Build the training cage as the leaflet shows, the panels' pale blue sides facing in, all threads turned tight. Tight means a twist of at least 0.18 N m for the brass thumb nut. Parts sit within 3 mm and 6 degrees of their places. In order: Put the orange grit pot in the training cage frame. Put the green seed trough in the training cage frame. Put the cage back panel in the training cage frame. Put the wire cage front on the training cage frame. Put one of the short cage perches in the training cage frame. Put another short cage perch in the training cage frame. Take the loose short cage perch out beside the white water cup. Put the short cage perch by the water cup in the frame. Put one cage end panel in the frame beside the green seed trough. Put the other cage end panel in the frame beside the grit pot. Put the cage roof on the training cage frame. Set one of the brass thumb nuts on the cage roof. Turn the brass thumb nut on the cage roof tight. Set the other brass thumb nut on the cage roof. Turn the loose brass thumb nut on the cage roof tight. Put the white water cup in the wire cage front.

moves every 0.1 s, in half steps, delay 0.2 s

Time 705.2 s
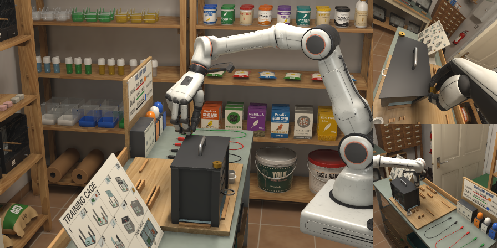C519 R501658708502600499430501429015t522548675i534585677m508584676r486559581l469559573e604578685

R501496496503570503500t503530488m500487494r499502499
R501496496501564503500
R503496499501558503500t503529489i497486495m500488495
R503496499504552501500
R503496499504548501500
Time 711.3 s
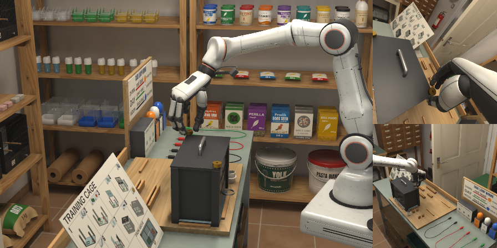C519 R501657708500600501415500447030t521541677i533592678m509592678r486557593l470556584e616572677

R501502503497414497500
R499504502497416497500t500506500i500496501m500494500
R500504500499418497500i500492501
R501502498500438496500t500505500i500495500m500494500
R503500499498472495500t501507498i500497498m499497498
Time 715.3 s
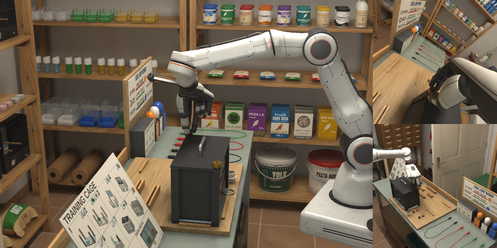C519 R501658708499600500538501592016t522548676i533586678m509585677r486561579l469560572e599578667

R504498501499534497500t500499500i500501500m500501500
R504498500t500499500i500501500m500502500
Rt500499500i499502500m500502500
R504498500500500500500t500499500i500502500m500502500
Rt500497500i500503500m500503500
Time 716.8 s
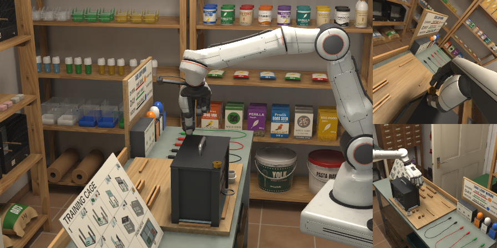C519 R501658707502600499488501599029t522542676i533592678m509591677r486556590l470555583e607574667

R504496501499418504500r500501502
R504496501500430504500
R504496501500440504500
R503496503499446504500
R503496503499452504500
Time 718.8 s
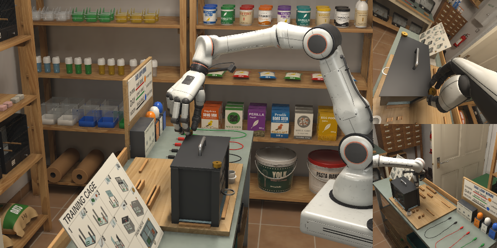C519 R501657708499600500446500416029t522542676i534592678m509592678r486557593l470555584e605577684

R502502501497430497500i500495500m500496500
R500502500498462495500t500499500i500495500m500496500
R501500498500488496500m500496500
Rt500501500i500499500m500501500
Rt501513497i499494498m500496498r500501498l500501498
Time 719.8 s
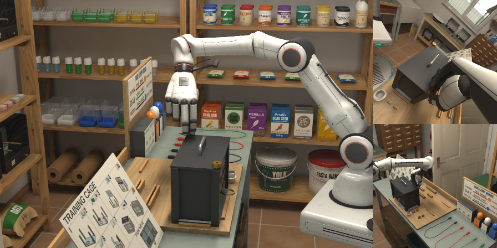C519 R501658708500600500493500400017t521546676i533584678m509585677r486557589l470556580e588590692

R504498500501582503500t504532488i497484494m500487494r499501496l500501497
R503498497500582504500t505535486i497483493m500485493r500501496l500501497
R503498497500584504500r500501496l500501497
R503498497501580503500
R503498497501576503500i496484494r499502498l500501498
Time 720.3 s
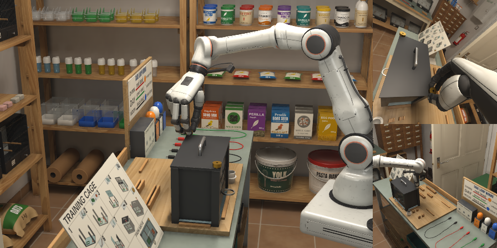C519 R501658708502600499431500427015t521547675i534583677m509585676r486558583l470558575e604578684

R503498497503570503500t504533487
R503498497503564503500
R503498497503558503500t504531488i497484494m499486494r500502499l500501500
R503498499502552501500
R503498499502548501500t504530489i497485495
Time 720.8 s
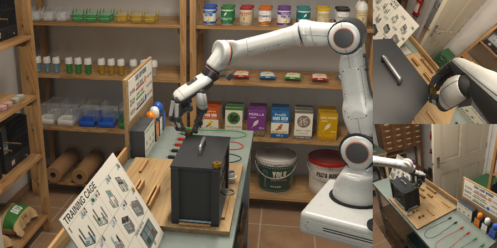C519 R501658708501600499401501486015t521548675i534583677m509585676r486560580l469559572e621571673

R503498499502544501500
R503498499502542501500t504529489
R503498499502542501500t504527490i497485494m499486494
R503498499502542501500m499487494
R503500499503542499500t504526490m500487494
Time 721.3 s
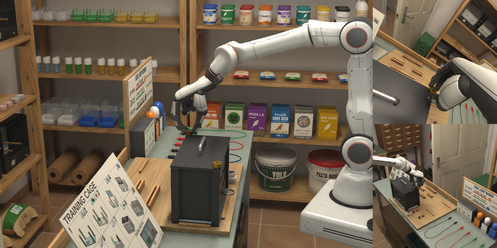C519 R501658708500600498405501530015t521548675i534584678m508585677r486561580l469560572e628569668

R503498499503546499500
R503498499501552498500t504527490
R503498499501558498500
R503498499501570498500
R503498499503584499500
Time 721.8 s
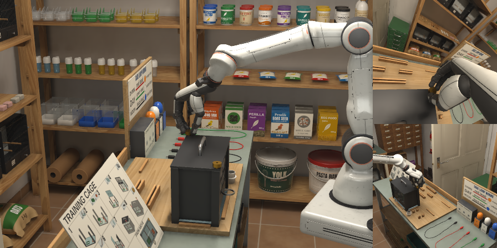C519 R501658708500600498428501569015t522548675i534584677m509585677r486561580l469560572e628569667

R501498498503592497500
R500498500501594496500
R500498500499590497500
R502498501499590497500
R502498501499588497500
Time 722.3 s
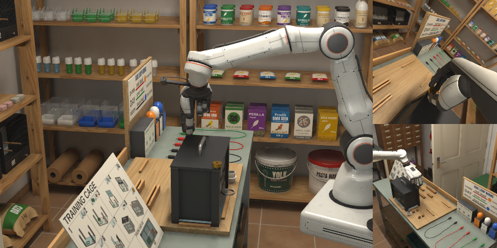C519 R501658708499600499501501600015t522548675i534584677m509585677r486561580l469560572e611573667

R502498501499586497500t502524492i497487496m499488495
R504498500499566497500t501510497i499494498m500495498
R504498500499540497500t500499500i500501500m501500500
R504500500499518497500t500499500m500501500
Rt500499500i500502500m500502500
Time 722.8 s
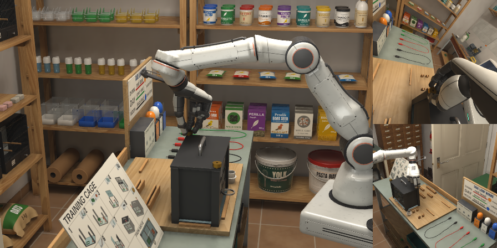C519 R501658708499600500567501574017t522547676i534585678m509585677r486561580l469560572e587585669

Rt500499500i500502500m500502500
Rt500497500i500503500m500503500
R504498500500498500500m500502500
R504496500500472500500t500499500
R502494501500438500500
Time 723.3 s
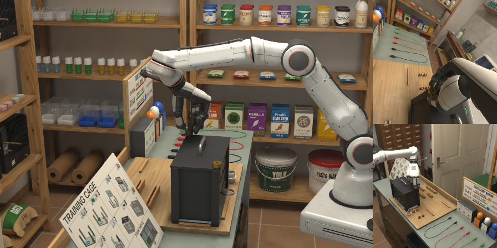C519 R501658708500600500570500572024t522543676i535589678m509589677r486561580l469560572e584587670

R504492500499416502500t500499500i499501500m500501500r500497504l501497503
R504492500499408502500i499502500r500496505l500498504
R504494500499406502500t499499501m500502501r500496506l501497508
R503496499501406503500t499499501r500499508l501499505
R504496500500410504500
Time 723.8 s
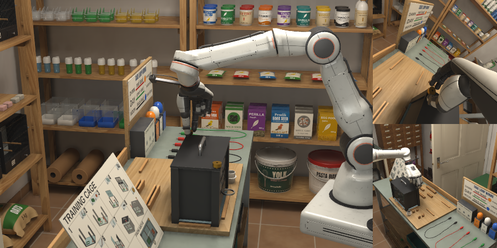C519 R501658708502600499511501599027t522542676i534591678m509591677r486558584l469557576e601577667

R504496500499410504500r500501505l500500502
R504496501499414504500r500500503l500500502
R504496501500426504500l500500502
R506496502500438504500r500500501l501500502
R504496501499446504500
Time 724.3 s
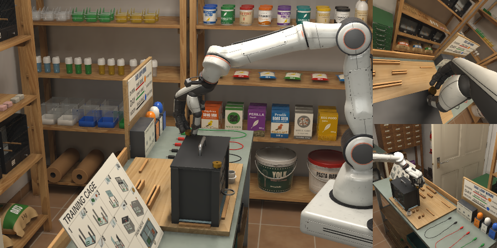C519 R501658707502600499434502575029t521541677i534591678m509592678r486557593l469556582e623570667

R503496503499450504500l501499502
R503496503499454504500
R503496503499456504500
R501498503499456502500
R501498503499456502500
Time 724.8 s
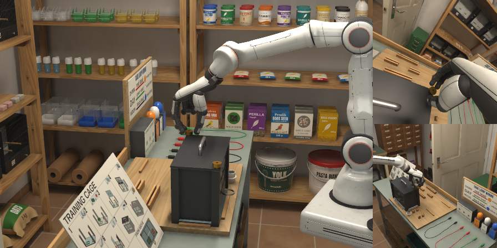C519 R502658707501600500406501534029t521541677i534591678m509592678r486557593l470555585e629569667

R501498503497454501500
R501498503497452501500
R501498503497448501500
R502498501497444501500
R501498503497436501500
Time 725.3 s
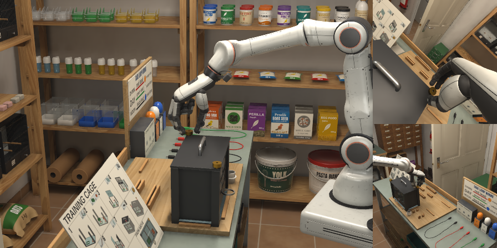C519 R501657708501600500400501490029t521541677i534591678m509592678r486557593l470555585e625570670

R501498503498428499500
R501498503498422499500
R501500503498418499500
R501502503498414499500
R501502503497414497500t500502500i500499500m500498500
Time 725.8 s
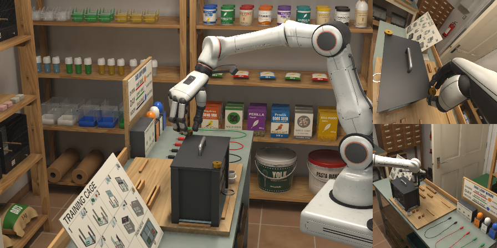C519 R501657708500600501428500431029t521541677i534591678m509592678r486557593l470555585e611574680

R501502503497416497500t500506500i500496500m500495500
R500504500499420497500i500496500m500495500
R501502498500448496500t500505500i500495500m500495500
R501500498t500499500i500495500m500496500
Rt501512497i499496499m500495498r500500499l500500499
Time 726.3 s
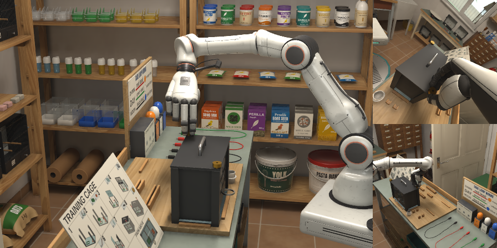C519 R501658708498600500496500400021t521545677i534588678m509587678r486557593l470555585e590587691

R504500501499500497500t502527491i498491496m499490495r500500496l500500496
Rt503533488i498489495m499488493l501501496
R503498499t503529489m500489494r500500496l501501496
Rt503529489i498488496m500487494r500500496l501501496
R503496497500508500500t503531489i497487496m500486494r500500496
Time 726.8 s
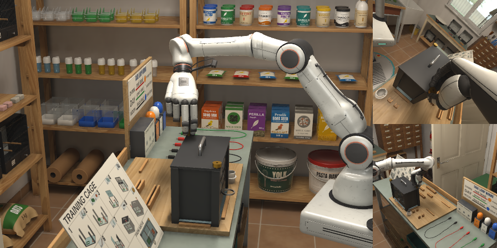C519 R501658708500600500500500400016t521548676i534585677m508585677r486557590l470556581e586591692

R503496497500518500500m499485494r500501496l500501497
R503498497499542502500m499486494r500501496l500501497
R503498497499566502500t503529490i498488496m500487495r499501496l500501497
R503498497499578502500t502527490i498489496m500488495r499501497l500501497
R503498497501584503500t502526491r499502498
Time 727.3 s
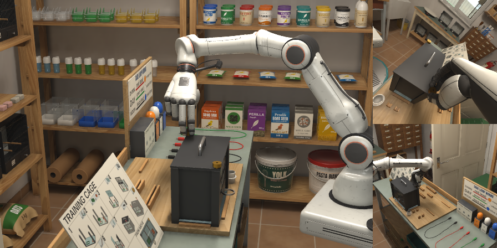C519 R501658708501600500477500403015t522548676i533585677m508585677r486558583l470557575e590587691

R504498495501584503500t502525492i498490497m500489496r500502498l500501498
R504498495501584503500t502524492l500501499
R503498497501578503500i498491497r500502499
R503498497503574503500t502523492m500490495
R503498497503566503500t502522493i499492497m499490496
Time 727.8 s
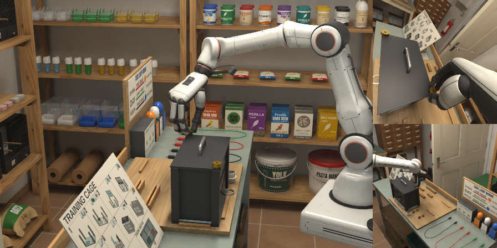C519 R501658708502600499416501446016t521548676i533585677m509585678r486560580l469559572e610575681

R503498497503562503500
R503498497501556503500t503522493
R503498497502550501500
R501498498502546501500
R501498498502542501500
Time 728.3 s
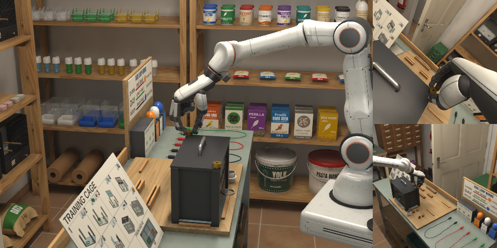C519 R501658708501600498400501502016t521548676i534585677m508586678r486561580l469559572e624570671

R503498499502542501500
R503498499502542501500
R503498499502542501500
R501498498501544498500
R501500498501550498500i498490497m500489495
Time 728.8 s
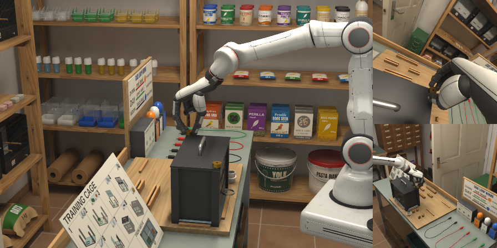C519 R501658708500600499409501542016t522549676i534585677m508586678r486561580l469559572e629569667

R501498498502556501500
R501498498502566501500
R500498500501578498500
R500498500501588498500
R500498500501592498500
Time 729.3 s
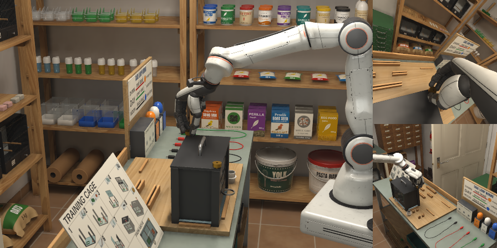C519 R501658708500600499445501583016t522549676i534585677m508586678r486561580l469559572e625570667

R500498500501592496500
R502498501501592496500
R502498501501590498500
R502498501499588497500
R504498501499576497500t500512497i499495499m500494498
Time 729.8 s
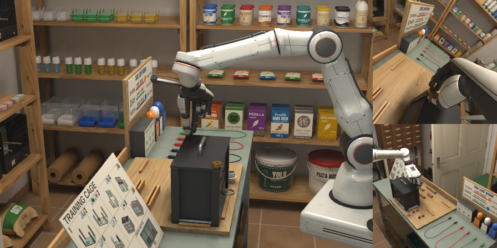C519 R501658707499600500527500596016t522548676i534585678m508585678r486561580l469559572e602576667

R504500501498550499500t500501500i500499500m500499500
R504498501498526499500t500499500i500501500m500501500
Rt500499500i500502500m500502500
R504500500t500499499m500502499
R504500500500500500500t500498500i500502500m500503500
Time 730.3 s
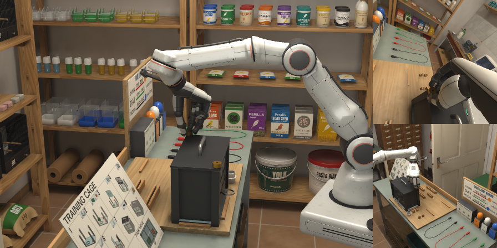C519 R501658708500600500570501572020t522546677i535587678m508587678r486561580l469559572e585586670

Rt500495500i499505500m500504500r500498503l500499502
Ri499506500r500499505l501497507
Ri499503500r500496507l501498505
R504496501500484500500t499500500i500499500m501501500r500498508l502497505
R504494501500448500500r500499507l501498504
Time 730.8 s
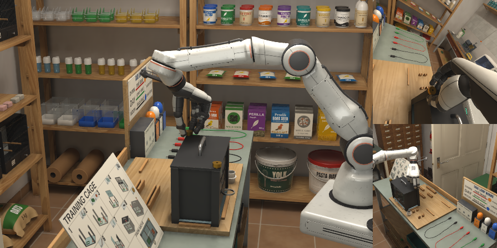C519 R501658707500600499570500572030t522541677i534593678m508591678r486559584l469557577e584587670

R504492500500420500500i500499500l501498504
R504492500499410502500r500500503l500500503
R503494499499408502500
R503496499501406503500l500501502
R504496500500408504500
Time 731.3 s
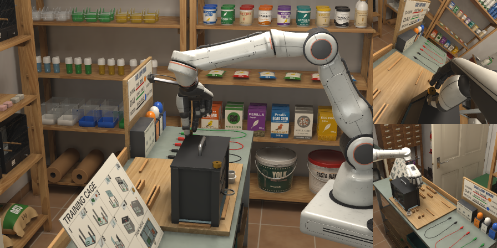C519 R501658708501600499516501599029t521541677i534592678m509592678r486557593l470555583e599578667

R506496500499410504500
R506496502499412504500
R506496502500424504500
R504496501500434504500
R504496501499444504500
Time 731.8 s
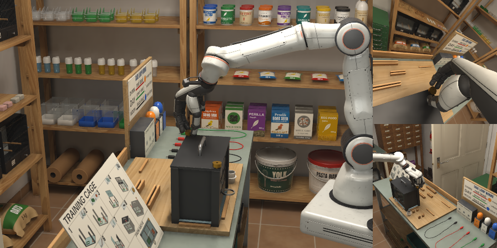C519 R501658707502600499436502577029t521541677i534592678m509592678r486557593l470555584e623570667

R503496503499450504500
R503496503499454504500
R504498501499456502500
R503498503499458502500
R501498503499458502500
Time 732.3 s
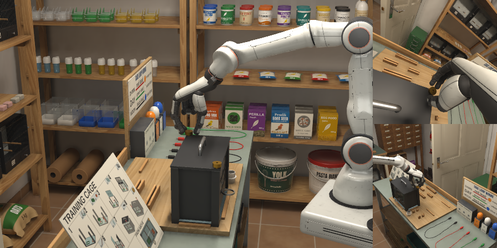C519 R501658707501600500407501536029t521541677i534592678m509592678r486557593l470555585e629569667

R501498503497456501500
R502498501497452501500
R501498503497448501500
R501498503497444501500
R501498503497438501500
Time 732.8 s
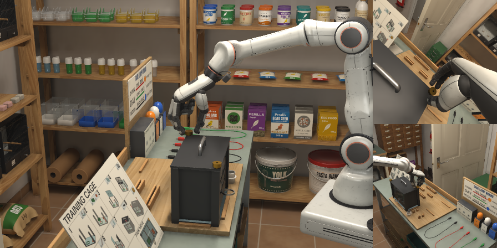C519 R501658708501600500400501493029t521541677i534592678m509592678r486557593l470555585e625570670

R502498501498432499500
R502498501498424499500
R501500503496418499500
R503500503496416499500
R501502503497414497500
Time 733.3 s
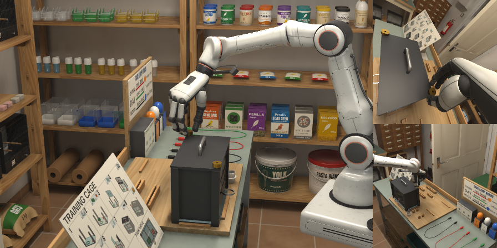C519 R501657708499600501425500434029t521541677i534592678m509592678r486557593l470555585e612574679

R502502501499416497500t500506500i500495500m500495500
R500504500499418497500
R500502500498438495500t500506500i500495500m500495500
R500502500498472495500t500500499i500495500m500495500
Rt501514496i499494498m499495498r500500499l501500498
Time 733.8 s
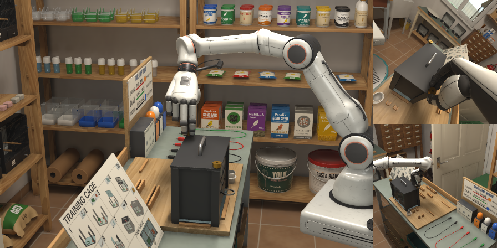C519 R501658708498600500493500400021t521545677i534588678m509588678r486557593l470555585e591586691

Rt503528490i498488495m499490495r500500496l501501496
Rt504534488i497487495m499488494
R503498499500506500500t504531489r500500496l501501496
R503496497500514500500t504532488i497486495m500487494r500500496l501501497
R503498497500532500500t503531488m500488494r500500496l501501497
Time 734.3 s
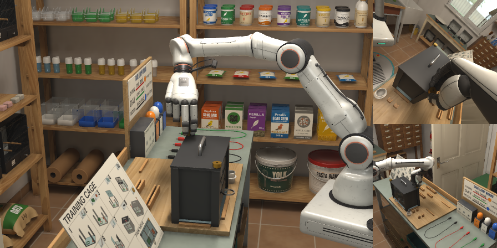C519 R501658708500600499499499400016t521548676i534585677m508585677r486557590l470556581e586590692

R503498497500558500500t503530489i498487495m500488495r499501496l500501497
R505498498500576500500t503529489m499489495r499501496l500500497
R505498498499582502500t503528490i498488496r500501496l500501497
R504498495501584503500r500501497l500501497
R504498495501584503500t504527490r500502498
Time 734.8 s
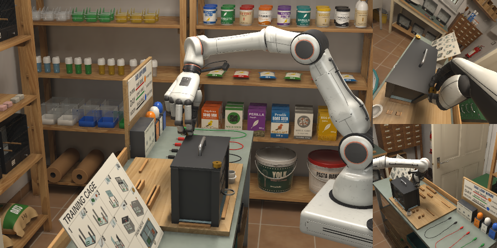C519 R501658708502600499453500412015t521548676i534585677m508585677r486558583l470558575e597582689

R504498495500580504500
R501498496500574504500m500490496r499502498l500501499
R501498496503568503500
R501498496504564501500
R501498496502558501500
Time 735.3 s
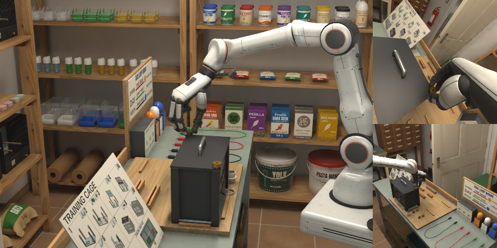C519 R501658708501600498406501466015t521548676i534585677m508585677r486560580l469559572e616572676

R503498497501550503500
R503498497501548503500t503526491r500501500
R501498498502544501500
R501498498502542501500
R503498499503542499500
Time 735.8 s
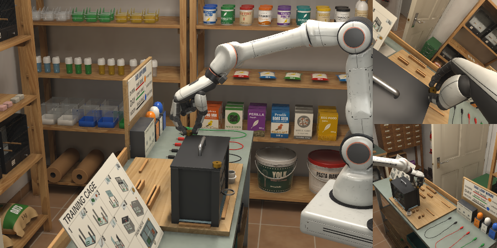C519 R501658708500600498401501517015t521549676i534585677m508586677r486561580l469560572e627570669

R503498499503542499500
R503498499500544500500t503525492i497488496
R503498499500548500500t503524492
R501498498501554498500
R500498500503564499500t503523492
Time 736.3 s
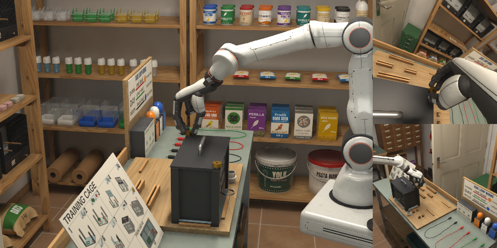C519 R501658708500600498416501554015t521549676i534585678m508586677r486561580l469560572e629569667

R500498500503576499500
R500498500501586498500
R500498500501592498500
R502498501501594498500
R502498501501592496500t502522493m500490496
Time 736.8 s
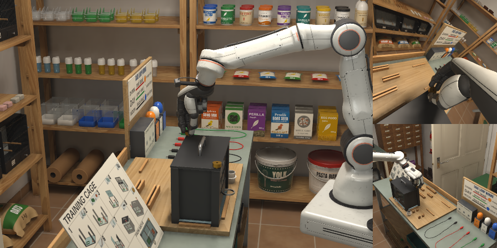C519 R501658707499600499471501596015t521549676i534586678m508586677r486561580l469560572e619571667

R501498503500592496500
R501498503499590497500i497488496
R504498501501580498500t501516495i498492497m500493497
R504498500501558498500t500505498i500498499m500498499
R504500501498532499500t500499500i500501500m500501500
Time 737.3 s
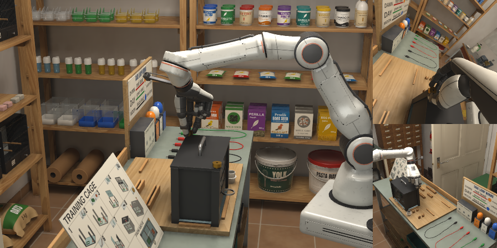C519 R501658708499600500553501585016t521548676i534586678m508586677r486561580l469560572e593581668

R506498502498514499500t500499500i500501500m500501500
R504498500t500499500i500502500m500502500
Rt500499500i500502500m500503500
Rt500495500i500504500m500504500r500499502l500499502
Ri499504500l501497504
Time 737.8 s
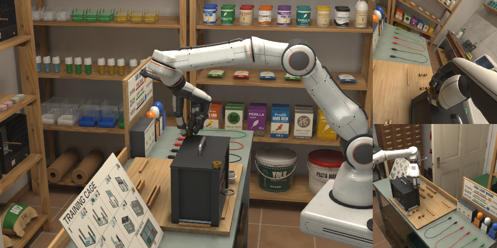C519 R501658708500600500570500571021t521546677i534589678m508588677r486561580l469560572e584587670

Rt500497500m501502500r500497508l501497508
R504498501500492500500i499500500r500498506l501499504
R504496501500460500500i500499500l500500502
R504494500500426500500r500500503l500500502
R504492500499412502500
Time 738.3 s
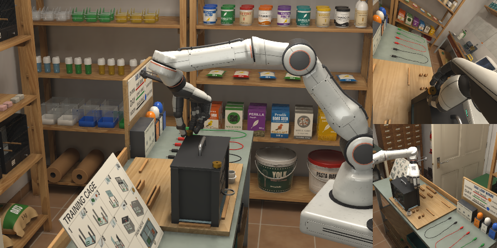C519 R501659708500600500565500576030t521541677i533592678m509592677r486558587l469557579e585586670

R504492500499408502500m500500501r500500503l501500502
R504494500501406503500r500500503l501500502
R504496500501408503500r500500503l501500502
R504496500499410504500r500500503l500500502
R504496500499410504500r500499502l500499502
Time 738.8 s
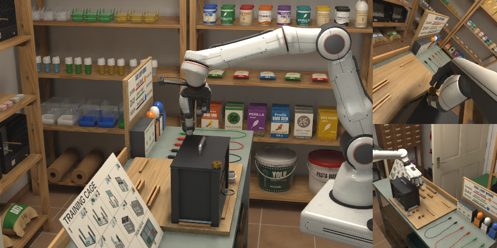C519 R501658708502600499486501599030t521541677i533592678m509592678r486558592l469556582e608574667

R506496502500418504500
R506496502500432504500l501499501
R504496501499442504500
R501496503499450504500
R503498503499452504500
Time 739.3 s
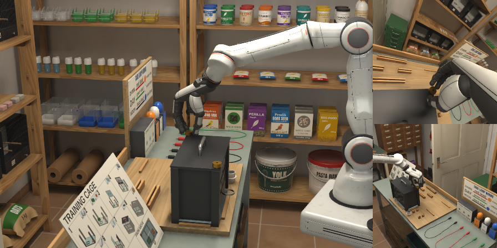C519 R501658707502600500422502563029t521541677i533592678m509592678r486557594l470555585e627570667

R503498503499454502500
R503496503499458502500
R501496503497458501500
R502498501497456501500
R501498503497452501500
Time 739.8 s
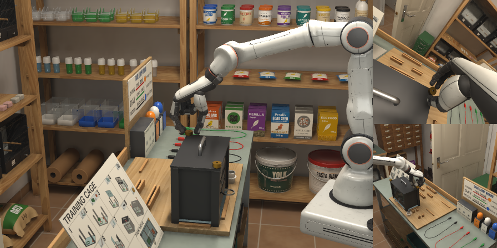C519 R501658708501600500403501523029t521541677i533592678m509592678r486557594l470555585e628569668

R501498503497450501500
R501498503497446501500
R502498501497440501500
R502498501497432501500
R501500503497426501500
